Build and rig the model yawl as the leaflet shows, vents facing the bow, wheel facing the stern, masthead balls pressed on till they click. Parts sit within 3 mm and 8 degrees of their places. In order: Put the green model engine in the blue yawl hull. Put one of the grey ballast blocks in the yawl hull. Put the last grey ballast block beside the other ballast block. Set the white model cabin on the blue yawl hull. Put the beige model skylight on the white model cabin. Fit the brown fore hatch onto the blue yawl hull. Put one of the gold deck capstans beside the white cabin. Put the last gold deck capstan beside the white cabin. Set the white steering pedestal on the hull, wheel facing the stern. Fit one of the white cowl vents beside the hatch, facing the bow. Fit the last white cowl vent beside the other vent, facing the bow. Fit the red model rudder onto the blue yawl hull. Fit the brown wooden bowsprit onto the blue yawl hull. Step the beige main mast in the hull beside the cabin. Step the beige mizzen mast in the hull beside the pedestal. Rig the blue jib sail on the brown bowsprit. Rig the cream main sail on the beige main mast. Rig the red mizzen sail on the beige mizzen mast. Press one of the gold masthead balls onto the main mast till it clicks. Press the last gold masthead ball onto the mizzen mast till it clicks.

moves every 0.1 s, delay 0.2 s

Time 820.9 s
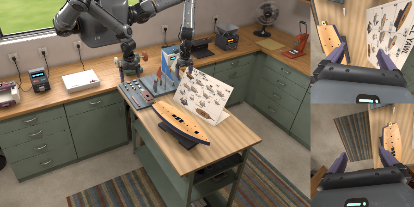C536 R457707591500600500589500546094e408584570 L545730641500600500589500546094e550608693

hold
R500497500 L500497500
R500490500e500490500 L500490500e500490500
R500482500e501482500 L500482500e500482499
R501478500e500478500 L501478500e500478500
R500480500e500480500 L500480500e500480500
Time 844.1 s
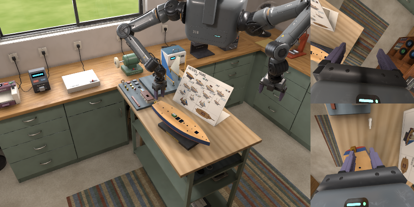C536 R501767628500600500582500558044e446660662 L647693531520594529577503436094e677577546

R475507546499503500500
R475508546500503500500
R475508545500503500500
R476510545500503500500
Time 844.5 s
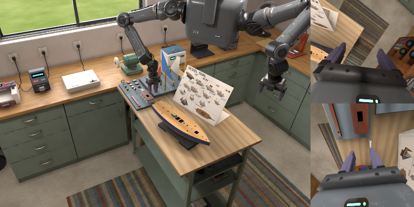C536 R490770648500600500584500554044e445648682 L647693531520594529577503436094e677577546

R476511546
R477511546499502500500
R477511546499503500500
R478512546500504500500
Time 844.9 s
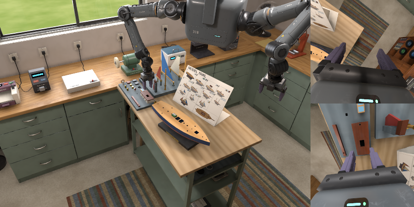C536 R479774669500600500586500551044e446639691 L647693531520594529577503436094e677577546

R478513546500504500500
R478513546
R479512547
R478512546
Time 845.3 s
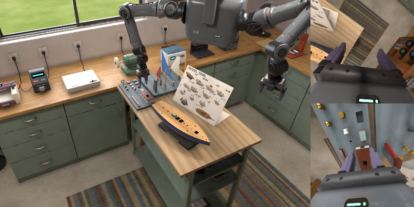C536 R470780689500600499589501547044e448637695 L647693531520594528577503436094e677577546

R478512545
R480512541e502518495
R483510538e504517499
R487508525
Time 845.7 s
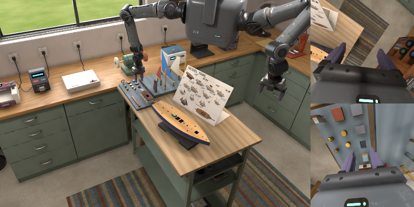C536 R460785710500600499589500546044e449641695 L647693531520594528577503436094e677577546

R493505518
R496504506
hold
hold
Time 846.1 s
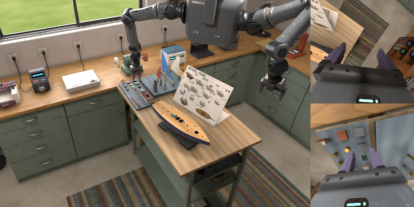C536 R456789720500600499588500547044e450648695 L647693531520594528577503436094e677577546

hold
R500505499
R500512500
R501519500
R500523500
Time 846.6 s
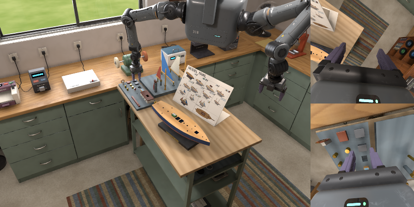C536 R455790720500600499589501547044e451649695 L647693531520594528577503436094e677577546

R500520500
R500513500
R500505500
R500502500
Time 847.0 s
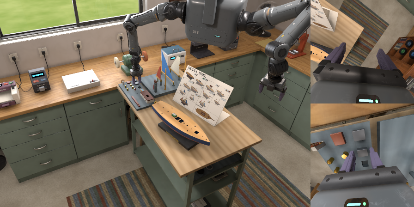C536 R456799720500600499589500547044e454658693 L647693531520594528577503436094e677577546

hold
R500500500500500500460
R500499500500500500460
R500499500500500500460
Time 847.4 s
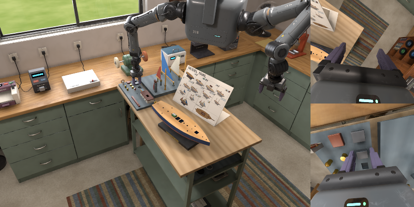C536 R456800720500600499589501547044e455660693 L647693531520594528577503436094e677577546

R500500500
R500500500500500500465
hold
hold
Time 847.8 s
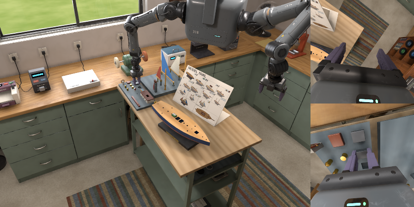C536 R456800720500600499589501546030e454660693 L647693531520594528577503436094e677577546

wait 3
R500494500
R499487500
R499476500
R501469497
R510473481
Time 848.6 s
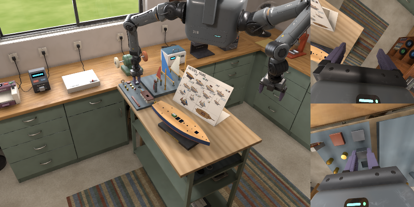C536 R456798720500600499589501547029e453657694 L647693531520594528577503436094e677577546

R520483463500499499500
R526489453500498499500
R525489454500498500500
R525488454500498500500
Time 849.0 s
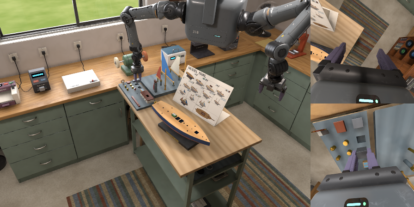C536 R459787714500600500588501547029e449644695 L647693531520594529577503436094e677577546

R525488454500498500500
R525487454500498500500
R525486455
R525486454500498499500
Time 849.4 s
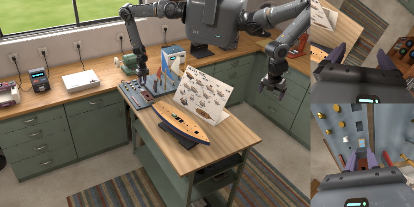C536 R471781691499600500587500550029e448639695 L647693531520594528577503436094e677577546

R525486454
R525485454500498500500
R525485455500498500500
R524485455500498500500e496514482
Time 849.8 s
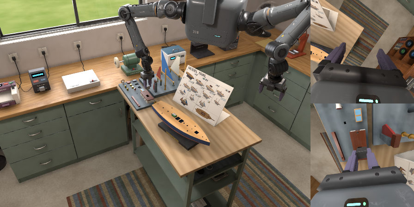C536 R482775670500600500585500552029e447639693 L647693531520594528577503436094e677577546

R525484454500498500500e496518477
R525484454500498500500e497521473
R525485455500498500500e498524467
R525485454500498500500e499527460
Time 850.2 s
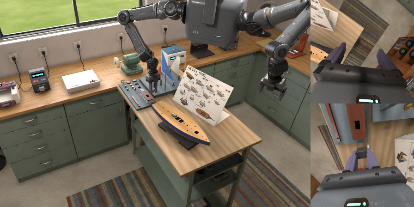C536 R493768650500600500584500555029e446646685 L647693531520594528577503436094e677577546

R525486454500498500500
R525488454500498500500
R526490454500497500500
R526493454501497500500
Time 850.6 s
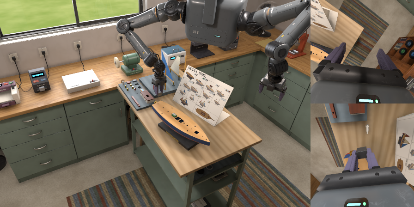C536 R504761630500600499582500557029e446657668 L647693531520594528577503436094e677577546

R527495453501497500500e519519438
R527498453500497500500e520507434
R526501453500497500500e521497434
R526505454500498500500e525499444
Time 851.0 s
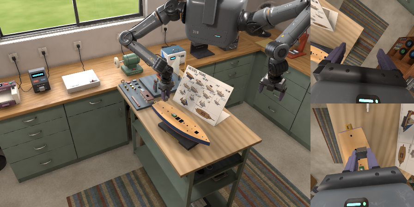C536 R515758609500600500579500561029e452668643 L647693531520594528577503436094e677577546

R526509455500499500500e528500452
R524512459e528499458
R520512463e526501468
R514510474
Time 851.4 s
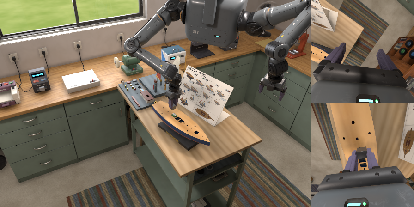C536 R526761588500600500577500563029e463668617 L647693531520594528577503436094e677577546

R508508485
R503504494
hold
hold
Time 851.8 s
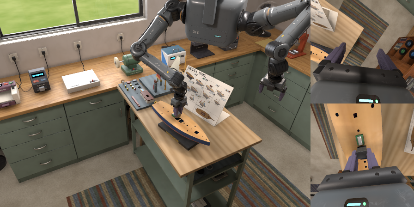C536 R533765576500600500577500563029e471669607 L647693531520594528577503436094e677577546

hold
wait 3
R500505500
R499509500
R500510500
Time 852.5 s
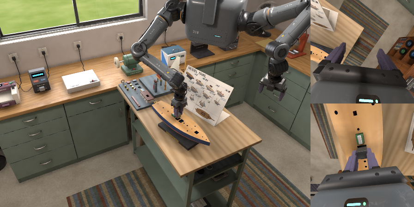C536 R533766576500600500577500563029e472669607 L647693531520594528577503436094e677577546

R500508499
R500504500
hold
hold
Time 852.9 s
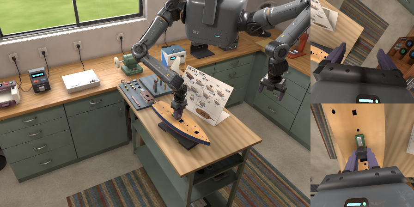C536 R533769576500600500577500563029e473671608 L647693531520594528577503436094e677577546

R500502500
R500504500
R500504499
R500504499500500500515
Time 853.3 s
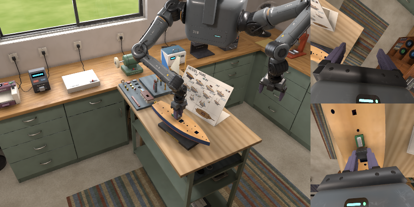C536 R533770576500600500577500564029e473671608 L647693531520594528577503436094e677577546

hold
hold
hold
hold
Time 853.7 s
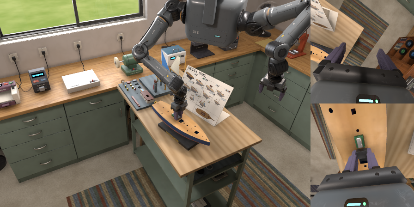C536 R533772576500600500577500563029e473672608 L647693531520594528577503436094e677577546

hold
R500499500
R500493500
R499487502
R494484509
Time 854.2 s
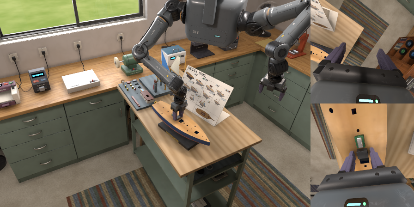C536 R533772576500600500577500563044e473672608 L647693531520594528577503436094e677577546

R489484520
R481489533500501500500
R475495543500502500500e470492532
R473499549501503500500e470491537
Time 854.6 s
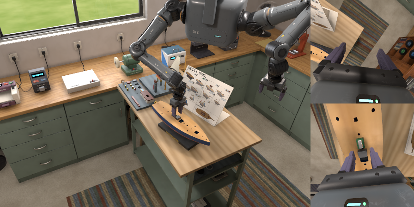C536 R530765580500600499577500563044e468669611 L647693531520594528577503436094e677577546

R473500548
R474502548500502500500
R474503549500503500500
R475503549500503500500
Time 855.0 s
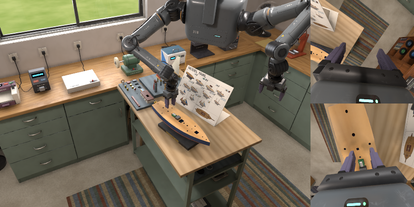C536 R519764600500600500579500561044e456666627 L647693531520594528577503436094e677577546

R475504549500502500500
R475506549500502500500e485478554
R475507549500503500500
R476508548500503500500
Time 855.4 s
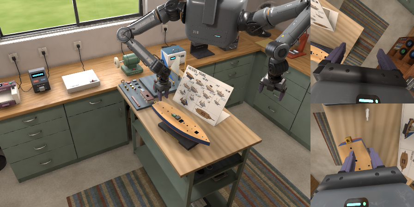C536 R508766622500600500582500558044e446660651 L647693531520594529577503436094e677577546

R476510549500503500500
R476511548
R476511547499502499500
R475511547499503500500
